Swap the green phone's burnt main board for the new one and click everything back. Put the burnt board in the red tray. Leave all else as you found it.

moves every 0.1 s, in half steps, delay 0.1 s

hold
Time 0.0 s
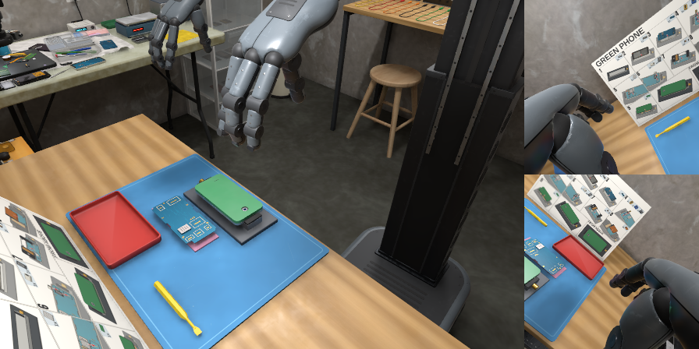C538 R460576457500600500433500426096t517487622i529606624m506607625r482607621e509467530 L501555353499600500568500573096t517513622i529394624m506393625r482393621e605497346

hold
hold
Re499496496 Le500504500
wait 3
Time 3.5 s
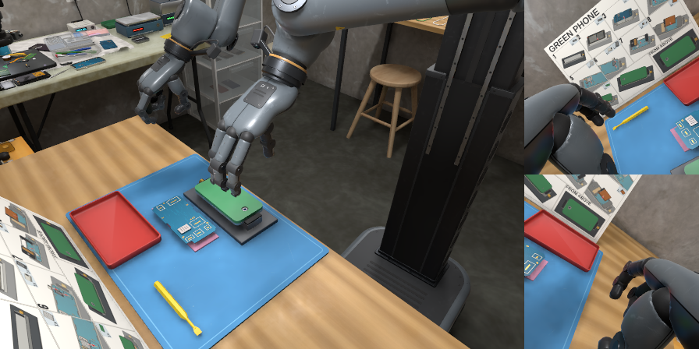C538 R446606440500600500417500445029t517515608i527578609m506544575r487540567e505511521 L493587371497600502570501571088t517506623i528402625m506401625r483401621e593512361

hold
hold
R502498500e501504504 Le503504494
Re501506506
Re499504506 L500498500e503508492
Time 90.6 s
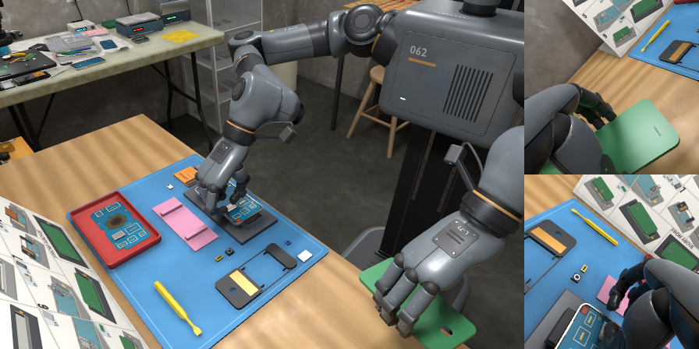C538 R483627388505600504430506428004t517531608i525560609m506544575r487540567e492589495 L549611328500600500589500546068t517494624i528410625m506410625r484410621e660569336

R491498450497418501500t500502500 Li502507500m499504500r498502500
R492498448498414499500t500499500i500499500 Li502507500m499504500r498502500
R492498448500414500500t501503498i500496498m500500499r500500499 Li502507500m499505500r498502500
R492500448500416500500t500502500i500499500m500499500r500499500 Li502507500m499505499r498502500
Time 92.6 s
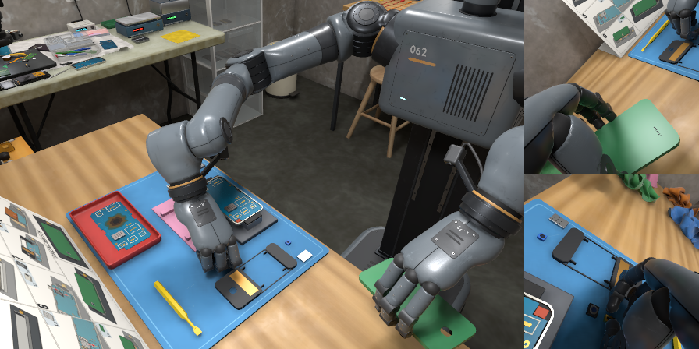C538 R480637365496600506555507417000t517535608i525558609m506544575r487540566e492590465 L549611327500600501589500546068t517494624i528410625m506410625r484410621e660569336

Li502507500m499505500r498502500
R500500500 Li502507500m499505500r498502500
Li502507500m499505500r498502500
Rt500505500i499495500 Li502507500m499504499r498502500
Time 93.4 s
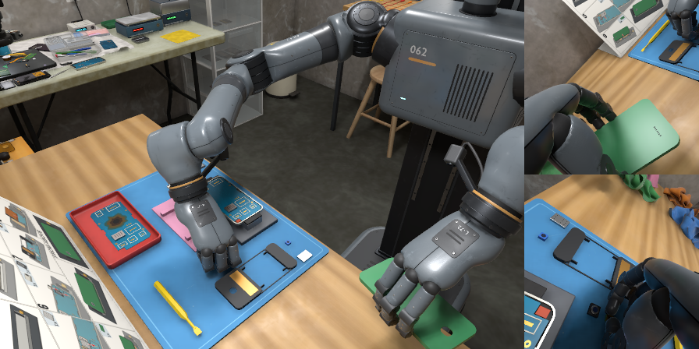C538 R480637365496600505555507417000t517537608i525555610m506544575r487540566e493590465 L549611327500600501589500546068t517494624i527410625m506410624r484410621e660569336

Rt502508495i499492494r500500497 Li502507500m499505500r498501500
Rt502509495m500500497r500500497 Li502507501m499505500r498501500
Rt502510495i499491494m500500497r500500497 Li502507501m499505500r498501500
Rm500500497r500500497 Li502507501m499505500r498501500
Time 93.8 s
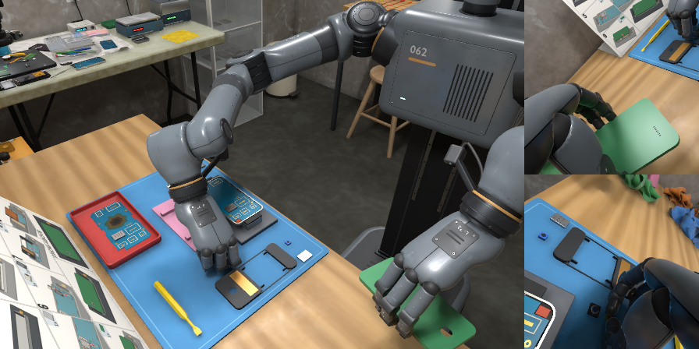C538 R480637365496600505555507417000t517537608i525555609m506544572r487540563e493590465 L549611327500600501589500546068t517494624i528410625m506410624r484410621e660569336

Rm500500497r500500497 Li502507500m499505500r498501500
Rm500500497r500500497 Li502507500m499505500r498502500
R500486500 Li502507500m499505499r498502500
R500464500m500500497r500501498 Li502507501m499504500r498502500
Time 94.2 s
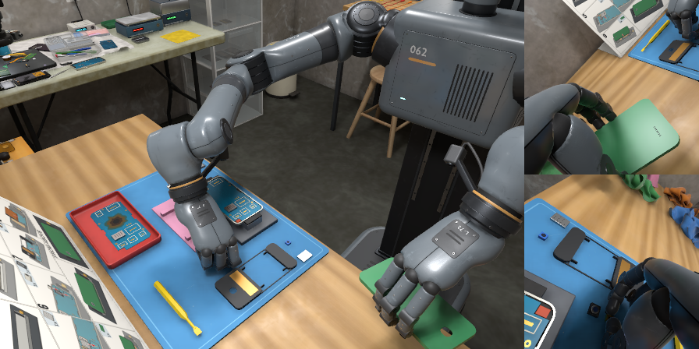C538 R480637365496600506555507417000t517537608i525555609m506544568r487540559e492590465 L549611327500600501589500546068t517494624i527410625m506410625r484410621e660569336

R508448519 Li502507501m499504500r498502500
R519448546500502500500m500500497r500501498 Li502507500m499504500r498502500
R526464574 Li502507500m499505500r498502500
R532486587501504498500e492486598 Li502507500m499505500r498502500
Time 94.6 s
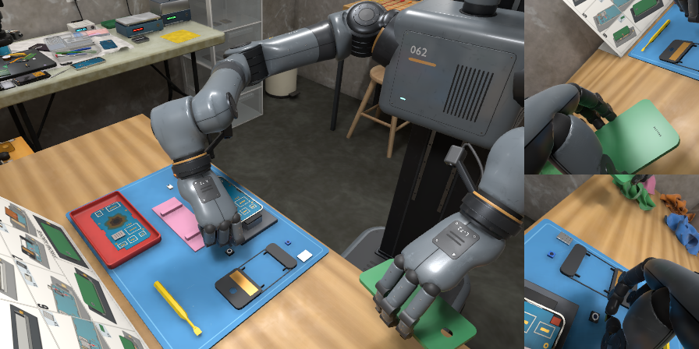C538 R483627374495600505554507416000t517537608i525555609m506544564r487541557e490587476 L549611327500600501589500546068t517494624i527410625m506410625r484410621e660569336

R529504576m500501499r500502499 Li502507501m499505500r498502500
R519514549501502498500 Li502507501m499504500r498502500
R511514525 Li502507500m499504499r498502500
Li502507500m499505500r498502500
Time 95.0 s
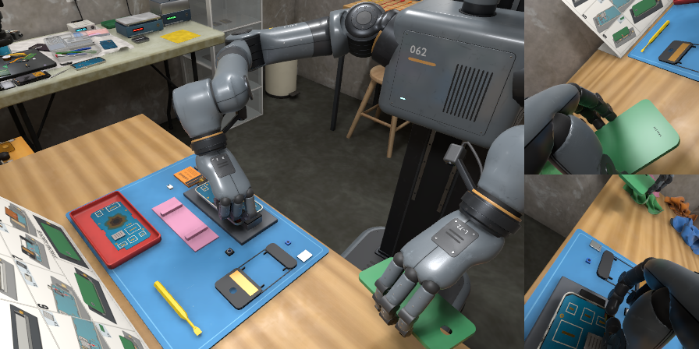C538 R487628386496600505553507415000t517537608i525555609m506545563r486543556e490585489 L549611328500600501589500546068t517494624i527410625m506410625r484410621e660569336

Li502507500m499505500r498502500
Li502507501m499504500r498502500
Li502507500m499504499r498502500
R500502500 Li502507500m499504499r498502500
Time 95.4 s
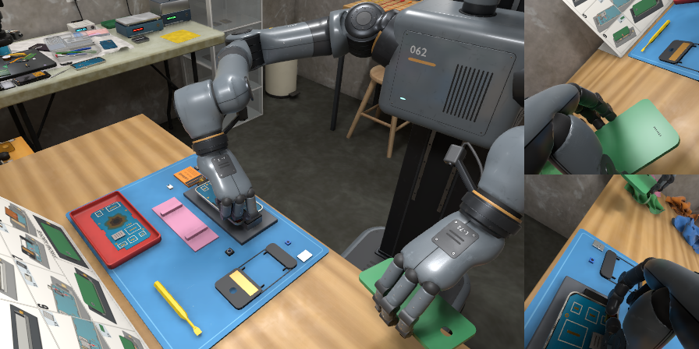C538 R487629386496600506553507415000t517537608i525555609m506545563r486543556e490585489 L549611327500600501589500546068t517494624i527410625m506410625r484410621e660569336

R502506501 Li502507500m499504499r498502500
R502508501 Li502507500m499504500r498502500
R500508500 Li502507500m499504500r498502500
R499508502 Li502507500m499504500r498502500
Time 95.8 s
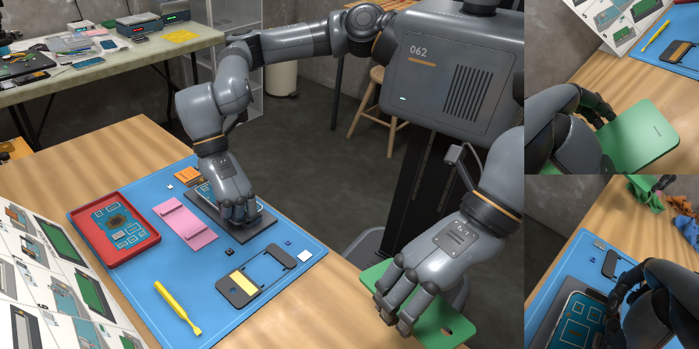C538 R488630386496600506553507415000t517537608i525555609m506545563r486543556e490586489 L549611327500600501589500546068t517494624i528410625m506410624r484410621e660569336

R499506502 Li502507500m499505500r498502500
R499506502 Li502507501m499505500r498502500
Li502507501m499504500r498502500
Li501507501m499504500r498502500
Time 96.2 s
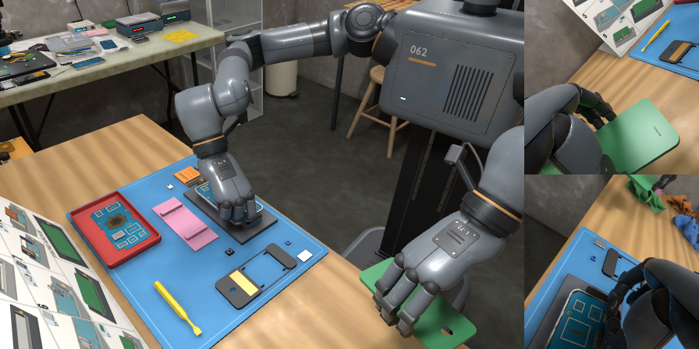C538 R487630386496600506553507415000t517537608i525555609m506545563r486543556e490586489 L549611328500600500589500546068t517494624i528410625m506410624r484410621e660569336

Li502507500m499505500r498502500
Li502507500m499505500r498502500
Rt501505498i500496498 Li502507500m499505500r498502500
Rt500499500i500500501 Li502507501m499504500r498502500
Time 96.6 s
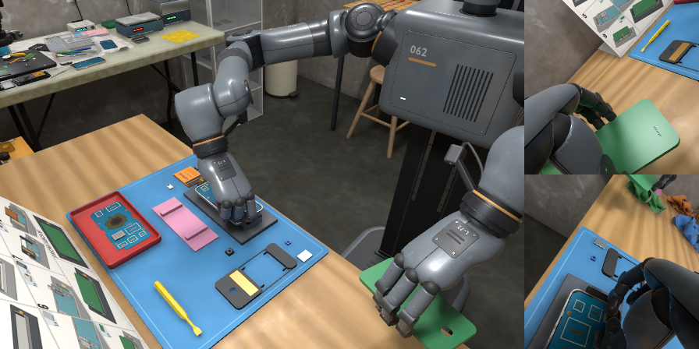C538 R487630386496600506553507415000t517537608i525555609m506545563r486543556e490586489 L549611328500600501589500546068t517494624i527410625m506410625r484410621e660569336

R501502503i500501500 Li502507501m499504500r498502500
R501500503t500498500i500502500 Li502507501m499504500r498502500
R503490499t500497500i500503500 Li502507500m499505500r498502500
R510480495t500497500 Li502507500m499505500r498502500
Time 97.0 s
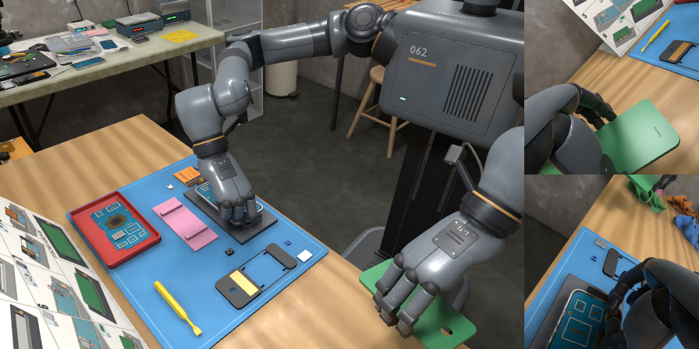C538 R487630386496600506553507415000t517536608i525556609m506545563r486543556e490586490 L549611327500600501589500546068t517494624i527410625m506410625r484410621e660569336

R529478483498500499500i500502500m500499504r500499503 Li502507500m499505500r498502501
R555484470m500498507r500497506 Li502507500m499504499r498502501
R573492460497500498500t501500500m500498507r500497506 Li502507500m499504499r498502500
R581498455m500500506r500499506 Li502507501m499504500r498501500
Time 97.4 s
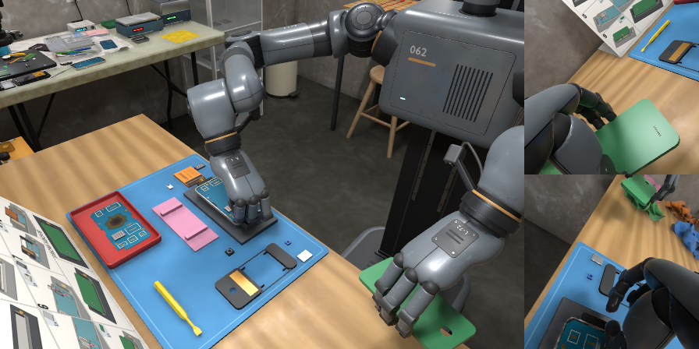C538 R498626380497600505553505415001t517533607i525559609m506543570r487540561e490587486 L549611327500600500589500546068t517494624i527410625m506410624r484410621e660569336

R573512460497500498500m500501505r500500505 Li502507500m499504500r498501500
R558530470497500498500 Li502507500m499505500r498501500
R534538483 Li502507501m499505500r498501500
R513534494 Li502507501m499505500r498501500
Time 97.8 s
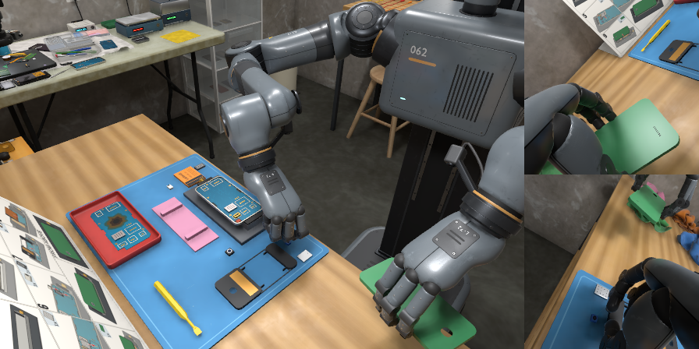C538 R510631374498600503553503415001t517533608i525559609m506544574r487540566e491591480 L549611327500600501589500546068t517494624i528410625m506410625r484409621e660569336

R503522499e501504503 Li502507501m499505500r498502500
R500510500 Li502507500m499505500r498502500
Li502507500m499505500r498502500
Li502507500m499505500r498502500
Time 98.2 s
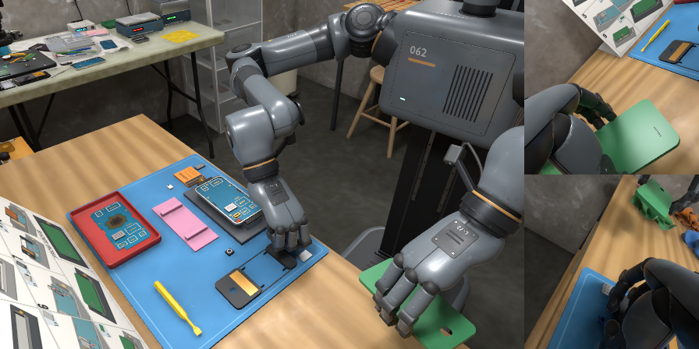C538 R511634374499600503553503415001t517533608i525559609m506544575r487540566e491592480 L549611327500600501589500546068t517494624i527410625m506410625r484410621e660569336

Li502507500m499504499r498502500
R501504503 Li502507500m499504499r498502500
R504510505 Li502507500m499504499r498502500
R507514504 Li502507500m499504500r498502500
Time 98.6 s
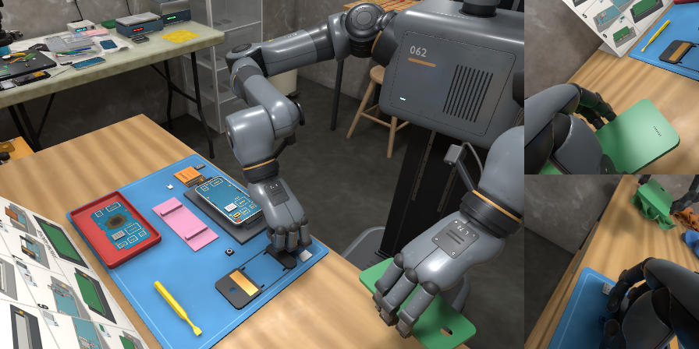C538 R511635374499600503553503415001t517533608i525559609m506544575r487540566e491592481 L549611327500600501589500546068t517494624i527410625m506410624r484410621e660569336

R507514504 Li502507500m499504500r498502500
R505510503 Li502507500m499504500r498502500
Li502507501m499505500r498502500
R500502500 Li501507501m499505500r498502500
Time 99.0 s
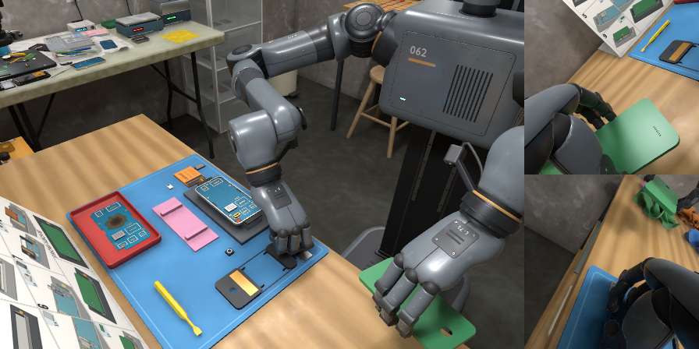C538 R512637374499600503553503415001t517533608i525559609m506544575r487540566e492593481 L549611327500600501589500546068t517494624i528410624m506410624r484410621e660569336

Li501507501m499505500r498502500
Ri500499500 Li502507500m499504500r498502500
Rt500505500i500495500 Li502507500m499504500r498502500
Li502507500m499505500r498502500
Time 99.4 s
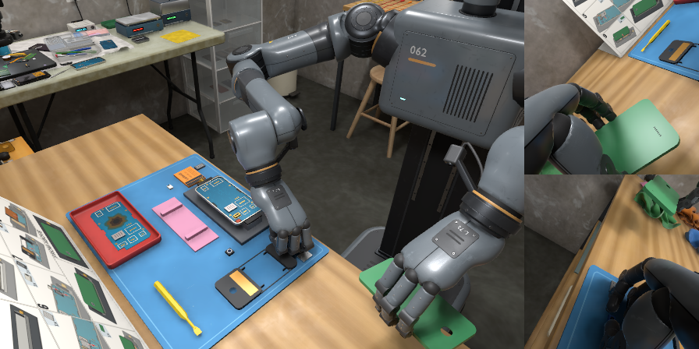C538 R512638374499600503553503415001t517534608i525558609m506544575r487540566e492593481 L549611327500600501589500546068t517494624i527410625m506410625r484410621e660569336

Ri500494500 Li502507501m499505500r498502500
Rt501501499i500498498 Li502507501m499504500r498502500
Rt501503498i500496497m500500498r500500499 Li502507501m499504500r498502500
Rt501504497i500496496m500500497r500500497 Li502507500m499505500r498502500
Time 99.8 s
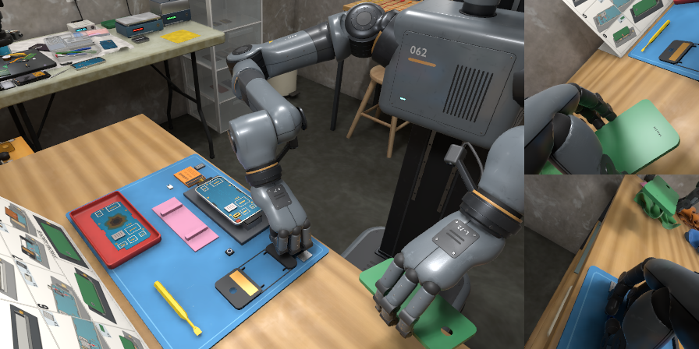C538 R512637374499600503553503415000t517536608i525555609m506544574r487540566e492593481 L549611327500600501589500546068t517494624i527410625m506410625r484410621e660569336

Rt501505498i500494497m500500497 Li502507500m499505500r498502500
Rt501506498m500500497r500500497 Li502507500m499505500r498502500
Li502507500m499504499r498502500
Rt501507497i499493496m500500497r500500497 Li502507500m499504499r498502500
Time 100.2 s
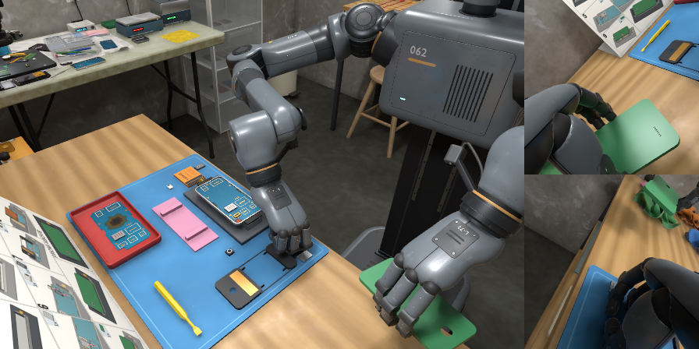C538 R512637374499600503553503415000t517536608i525555610m506544571r487541563e492593481 L549611327500600501589500546068t517494624i527410625m506410625r484410621e660569336

Li502507500m499504499r498502500
Rt501508496i499491495m500500497r500501498 Li502507500m499504500r498502500
R500498500 Li502507500m499504500r498502500
Rt501509495i499490494m500500497r500501498 Li502507500m499504500r498502500
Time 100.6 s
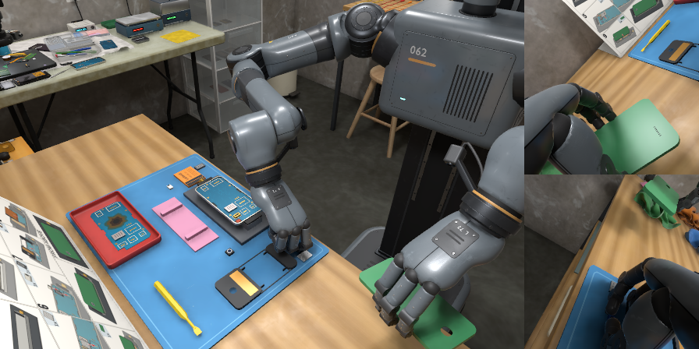C538 R512637374499600503553503415000t517536608i525555610m506544567r487541560e492593481 L549611327500600501589500546068t517494624i528410624m506410624r484410621e660569336

R500498500 Li502507501m499505500r498502500
R500484500 Li501507501m499505500r498502500
R500464500t502510495m500501498r500501498 Li501507501m499505500r498502500
R491454511 Li502507500m499504500r498502500
